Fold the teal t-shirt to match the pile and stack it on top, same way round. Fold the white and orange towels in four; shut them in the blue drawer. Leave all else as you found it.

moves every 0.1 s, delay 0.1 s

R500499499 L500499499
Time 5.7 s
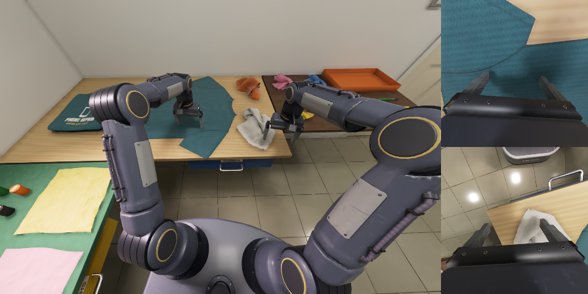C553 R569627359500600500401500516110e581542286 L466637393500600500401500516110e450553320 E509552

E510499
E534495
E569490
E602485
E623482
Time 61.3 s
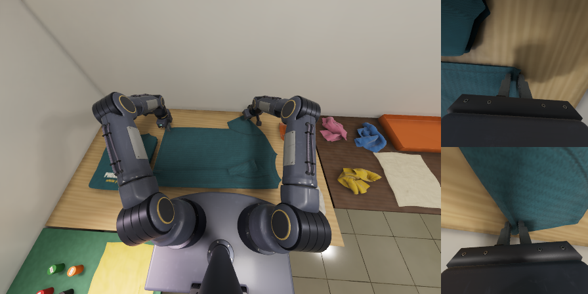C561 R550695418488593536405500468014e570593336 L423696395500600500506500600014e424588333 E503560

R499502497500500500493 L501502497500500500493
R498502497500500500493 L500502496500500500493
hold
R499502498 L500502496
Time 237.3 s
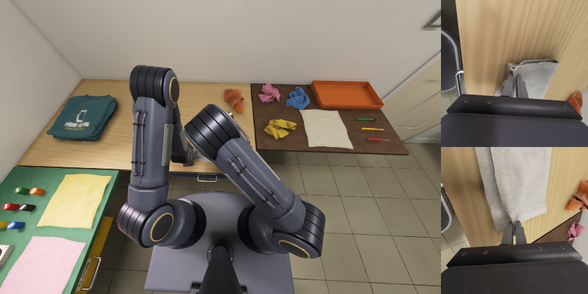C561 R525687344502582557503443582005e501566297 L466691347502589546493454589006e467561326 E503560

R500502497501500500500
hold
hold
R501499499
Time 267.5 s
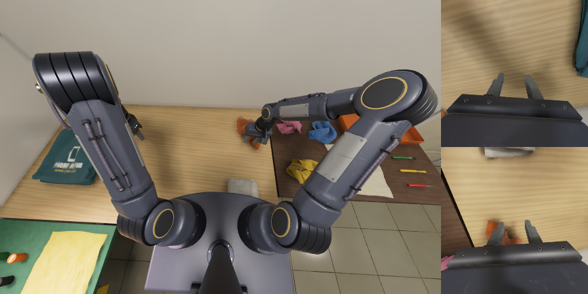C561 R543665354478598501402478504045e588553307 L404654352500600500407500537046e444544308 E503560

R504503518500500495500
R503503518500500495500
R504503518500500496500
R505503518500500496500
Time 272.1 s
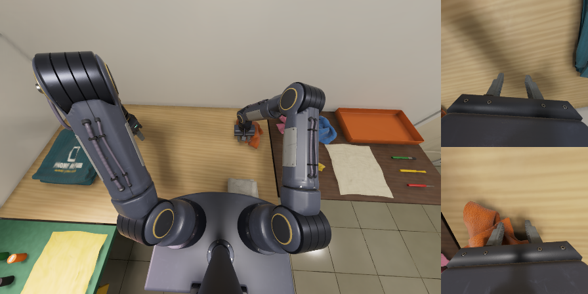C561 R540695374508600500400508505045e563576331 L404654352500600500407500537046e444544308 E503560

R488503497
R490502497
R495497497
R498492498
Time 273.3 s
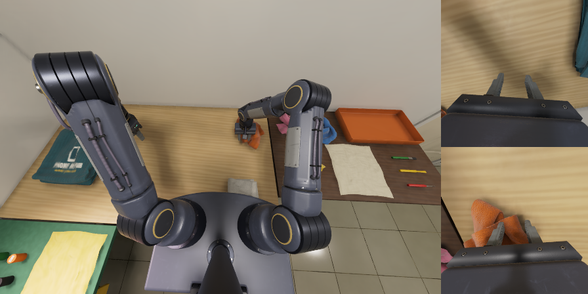C561 R541691373507600500400507505045e564573329 L404654352500600500407500537046e444544308 E503560

R501511499
R500513499
R500510499
R500505499
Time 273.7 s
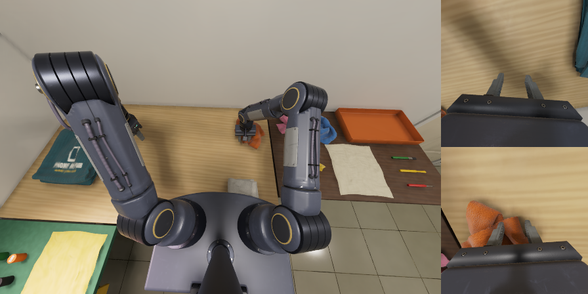C561 R542695373507600500400507505045e564576331 L404654352500600500407500537046e445544308 E503560

hold
hold
hold
R500504499500500501496
hold
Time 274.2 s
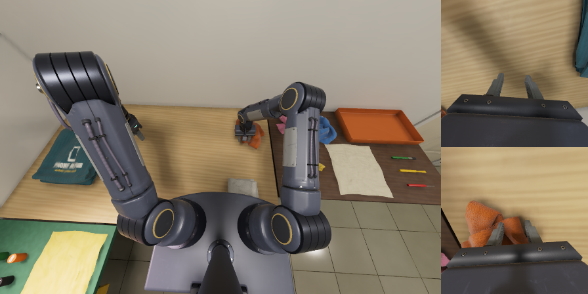C561 R542695374508600500400508505045e563576331 L404654352500600500407500537046e445544308 E503560

R501504499500500501493
hold
R500504498500500502495
R501504498
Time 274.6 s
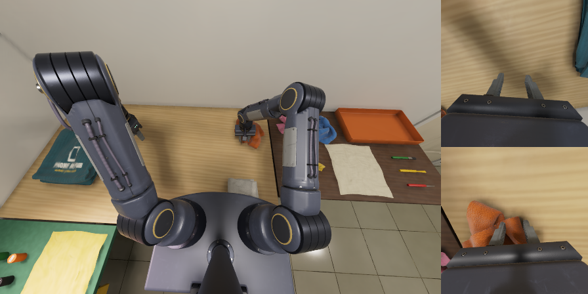C561 R542695374509600500401509505038e563576331 L404654352500600500407500537046e445544308 E503560

R500504498500500502497
R501504498
R500504498500500501496
R501504498
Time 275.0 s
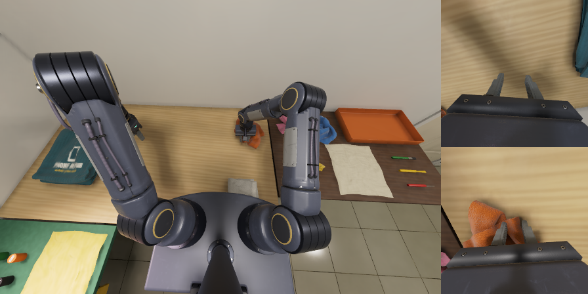C561 R542695374508600500400508505032e563576331 L404654352500600500407500537046e445544308 E503560

R500504498500499502496
hold
R500504498499500502496
R501504498
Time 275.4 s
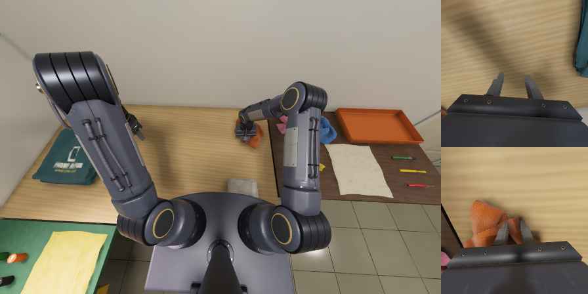C561 R543695374508600500400508505025e564576331 L404654352500600500407500537046e444544308 E503560

R501505498500500501497
hold
R500504498500500501496
R501504498
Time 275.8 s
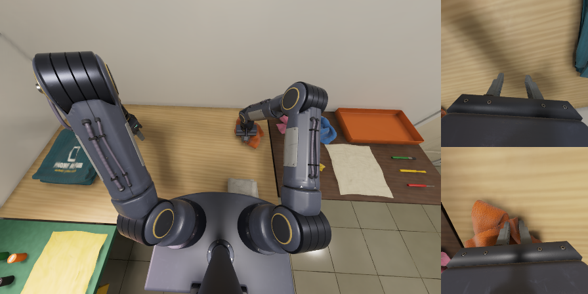C561 R543695374508600500400508505019e564576331 L404654352500600500407500537046e445544308 E503560

R501505498500500501492
R501505498500500501492
hold
hold
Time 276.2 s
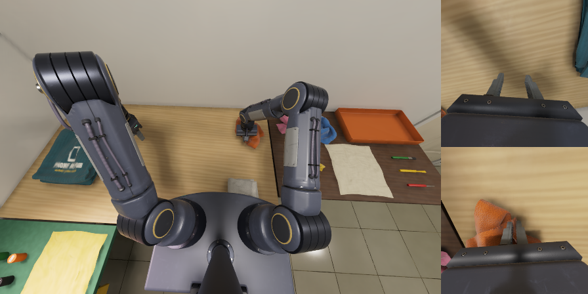C561 R544695374508600500400508505007e564576331 L404654352500600500407500537046e445544308 E503560

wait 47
R500505497
R501505497
hold
R501504497
R501502497499500502500
R500498497499500503500
R499491497500500503500
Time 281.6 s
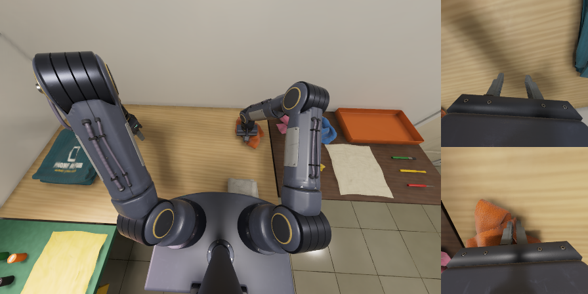C561 R544695374507600500400507505007e565575330 L404654352500600500407500537046e445544308 E503560

R497484497500500503500
R495476497500500503500e511487492
R495470497500500503500
R494466497
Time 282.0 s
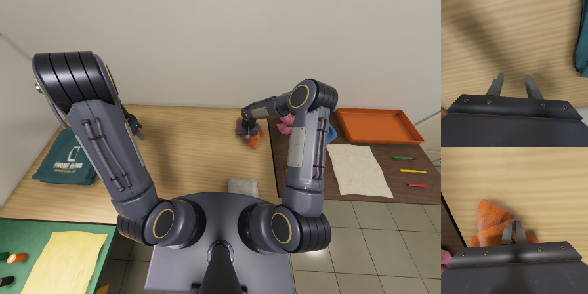C561 R543689373503600500400503505006e568572328 L404654351500600500407500537046e445544307 E503560

R493466497500500502500
R495477497500500502500
R499491498
R501499499
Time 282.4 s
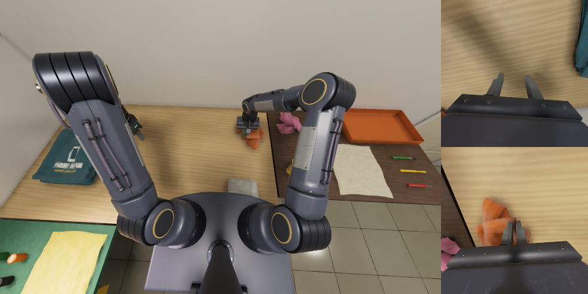C561 R540677372500600500400500505006e571564323 L404654352500600500407500537046e445544308 E503560

hold
hold
hold
hold
R498486500503500500500
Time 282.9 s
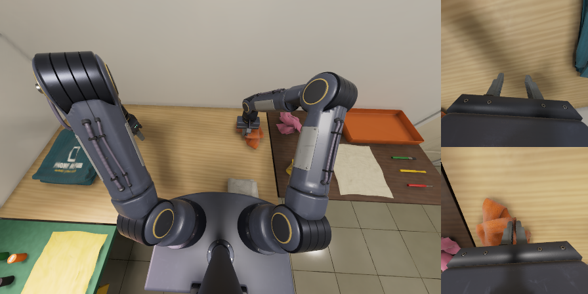C561 R540676372500600500400500505006e571564323 L404654352500600500407500537046e444544308 E503560

R496472501505500500500
R494464501506500500500
R494464501506500500500
R493463501506500499500
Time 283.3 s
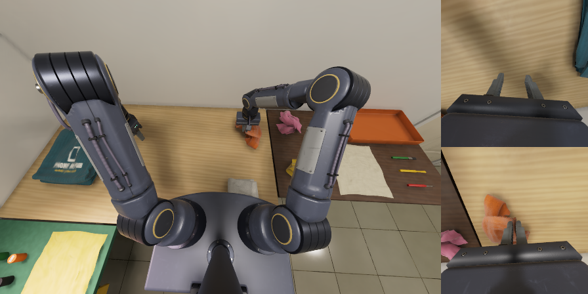C561 R538666373500600507400500505006e571558318 L404654352500600500407500537046e444544308 E503560

R492463501506500499500
R491462501506500500500
R491461501506500500500
R490460500508500500500
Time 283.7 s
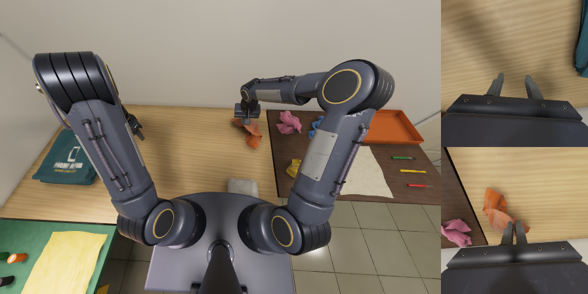C561 R535650373501599515400500505006e570549310 L404654352500600500407500537046e445544308 E503560

R488458500511500499500
R487457499512500499500e499483475
R486455500512500500500
R486456500512500500500
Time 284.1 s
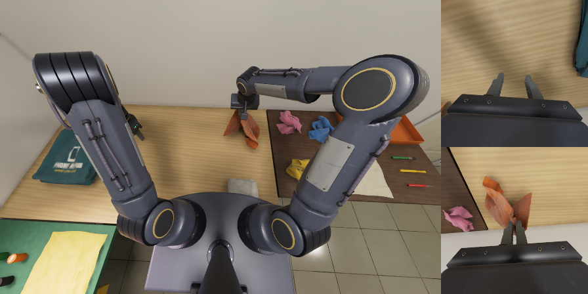C561 R530633374502595530400500505006e569541300 L404654352500600500407500537046e445544308 E503560

R484456500512500499500
R484459500512500499500
R484460500512500500500
R486463500511500500500
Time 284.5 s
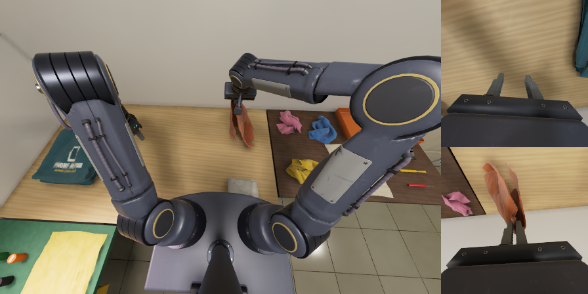C561 R523615374502589546400500505006e568536291 L404654352500600500407500537046e445544308 E503560

R486464500511500499500
R486467500510500499500
R486468499510500500500
R487469499510500500500
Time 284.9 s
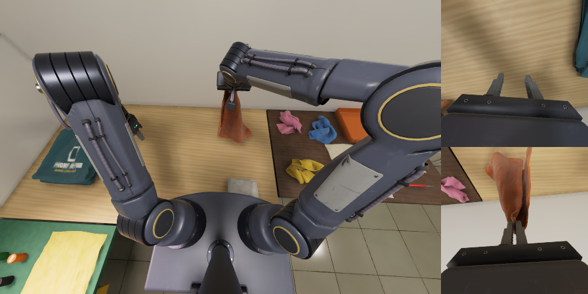C561 R517601374503581559400500505006e566533284 L404654352500600500407500537046e445544308 E503560

R486469500510500500500
R486472500510500499500
R486473500510500499500
R487474499510500499500
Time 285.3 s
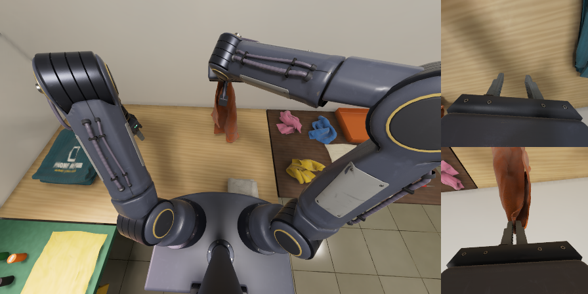C561 R511589375503572570400500505006e565531281 L404654352500600500407500537046e445544308 E503560

R488477499509500500500
R492485499506500500500
hold
hold
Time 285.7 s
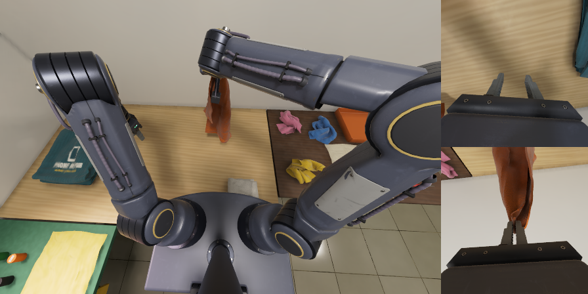C561 R506581375504564577400500505006e563531279 L405654352500600500407500537046e445544308 E503560

hold
hold
hold
R502499499
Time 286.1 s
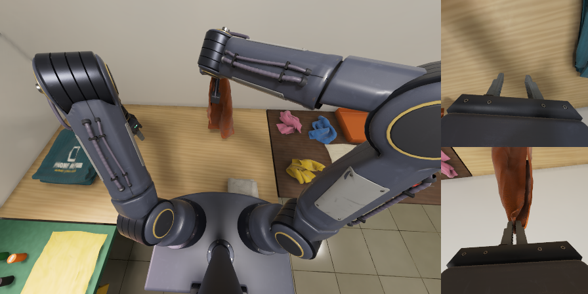C561 R506581375504564577400500505006e563531279 L404654352500600500407500537046e445544308 E503560

hold
hold
hold
hold
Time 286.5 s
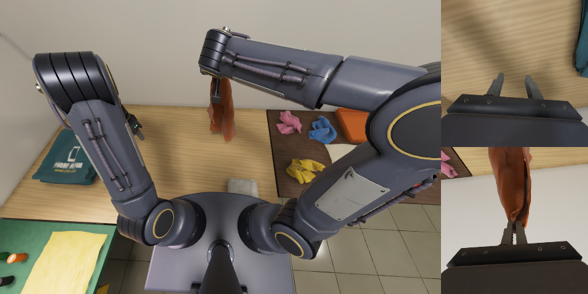C561 R507581375504564577400500505006e563531279 L404654352500600500407500537046e445544308 E503560

hold
hold
hold
hold
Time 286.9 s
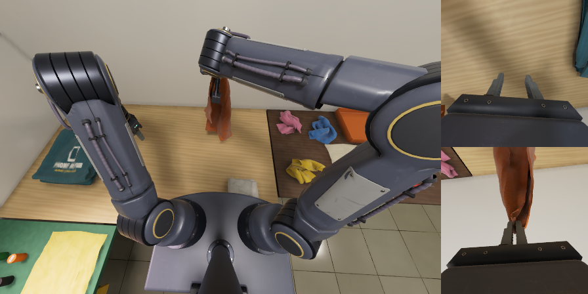C561 R507581375504564577400500505006e563531279 L404654352500600500407500537046e445544308 E503560

hold
hold
hold
hold
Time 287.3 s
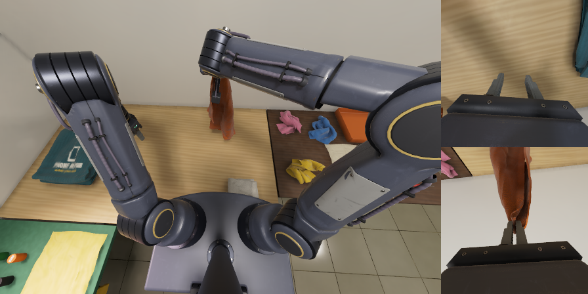C561 R507581375504564577400500505006e563531279 L404654352500600500407500537046e445544308 E503560

hold
hold
hold
hold
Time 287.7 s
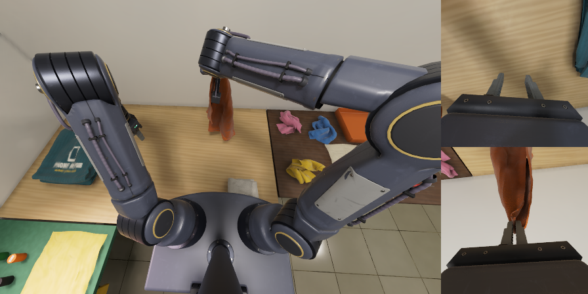C561 R507581375504564577400500505006e563531279 L404654352500600500407500537046e445544308 E503560

hold
hold
hold
hold
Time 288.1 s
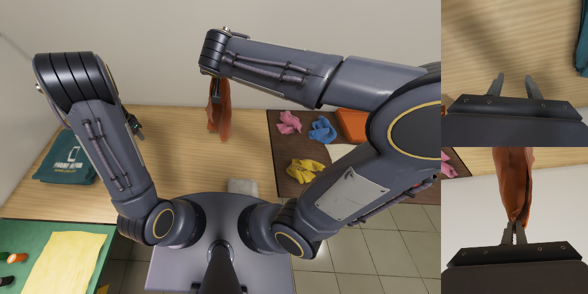C561 R507581375504564577400500505006e563531279 L404654352500600500407500537046e445544308 E503560

hold
hold
hold
hold
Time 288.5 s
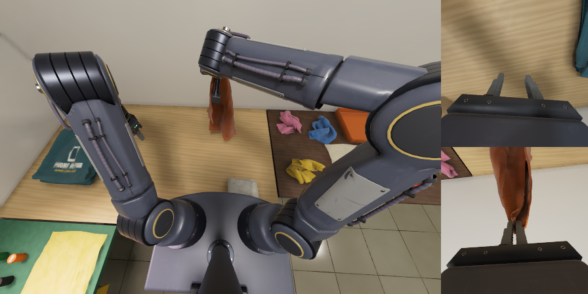C561 R507581375504564577400500505006e563531279 L404654352500600500407500537046e445544308 E503560

hold
hold
hold
hold
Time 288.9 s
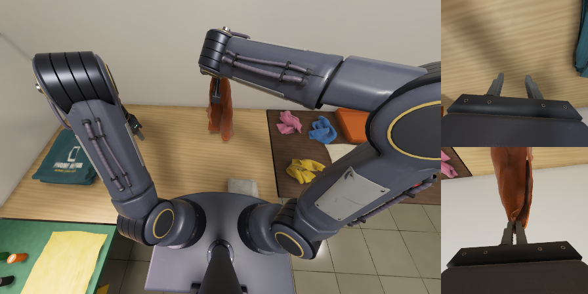C561 R507581375504564577400500505006e563531279 L404654352500600500407500537046e445544308 E503560

hold
hold
hold
hold
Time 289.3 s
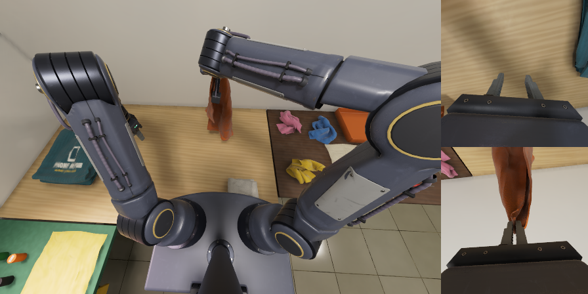C561 R507581375504564577400500505006e563531279 L404654352500600500407500537046e445544308 E503560

hold
hold
hold
hold
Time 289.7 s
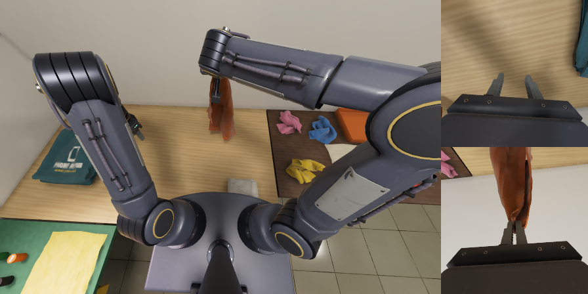C561 R507581375504564577400500505006e563531279 L404654352500600500407500537046e445544308 E503560

hold
hold
hold
hold
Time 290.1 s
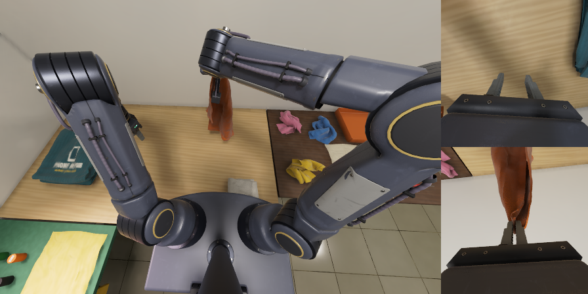C561 R507581375504564577400500505006e563531279 L404654352500600500407500537046e445544308 E503560

hold
hold
hold
hold
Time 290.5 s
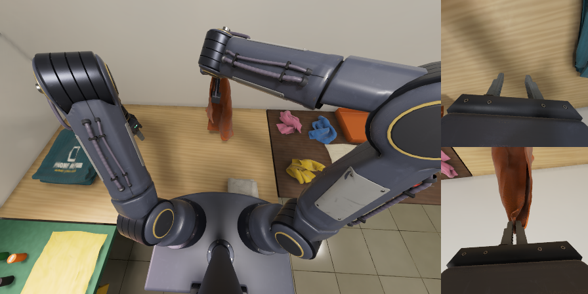C561 R507581375504564577400500505006e563531279 L404654352500600500407500537046e445544308 E503560

hold
hold
hold
hold
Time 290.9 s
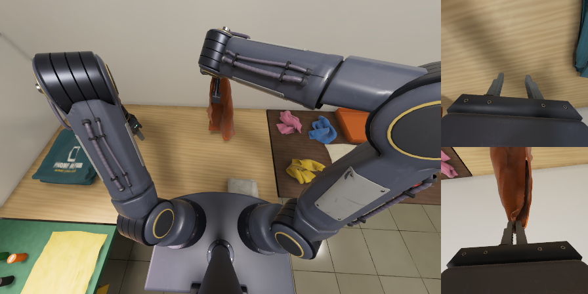C561 R507581375504564577400500505006e563531279 L404654352500600500407500537046e445544308 E503560

hold
B497502500
B490507500
B481514500
R499498496 B472521501
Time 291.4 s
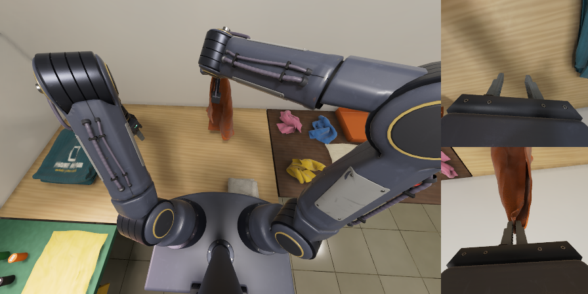C561 R507581375504564576400500505006e562531278 L404654351500600500407500537046e444544307 E503560

B464527501
B457532501
B452535501
B448539501
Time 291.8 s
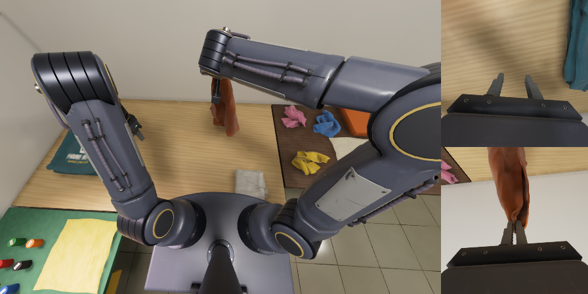C561 R507581374504564577400500505006e563531278 L404654351500600500407500537046e444543307 E503560

B446540501
B444542501
B443542502
B444542502
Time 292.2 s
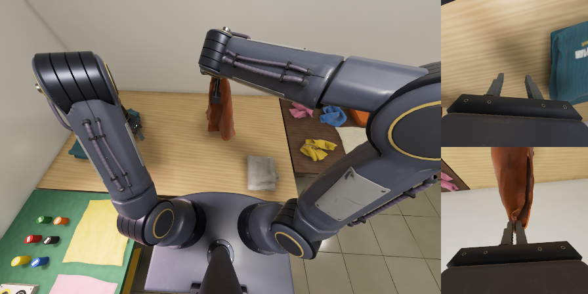C561 R507581375504564576400500505006e563531278 L404654352500600500407500537046e445544308 E503560

B448539501
R502500500 B452536501
B457532501
B463527501
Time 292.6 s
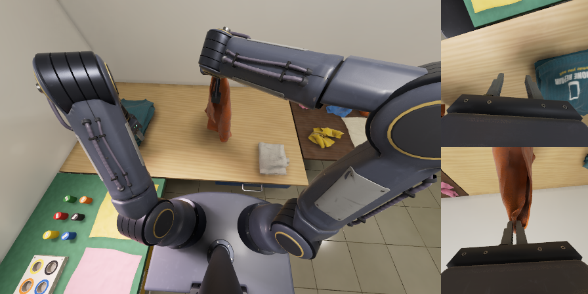C561 R507581375504564577400500505006e563531279 L405654352500600500407500537046e445544308 E503560

B471521500
B479515500
B488509500
hold
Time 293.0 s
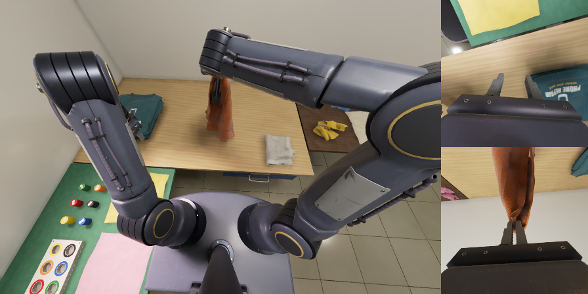C560 R507581375504564577400500505006e563531280 L405654352500600500407500537046e445544309 E503560

hold
hold
hold
hold
